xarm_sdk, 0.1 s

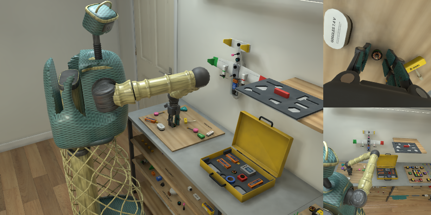R 536 183 41, 1 0 -100, 92 40 1, 44. Base. Camera 81 -1703 1188, 17 87 -46, 98 -20 -2
arm.set_servo_cartesian([536.4, 182.7, 40.7, 179.7, 0.1, 113.5])
arm.set_gripper_position(331)
base.move(0.0, 0.0, 0.0)

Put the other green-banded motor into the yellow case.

arm.set_servo_cartesian([536.4, 182.9, 40.8, 179.7, 0.1, 113.4])
arm.set_gripper_position(27)
base.move(0.1, 0.0, 0.0)
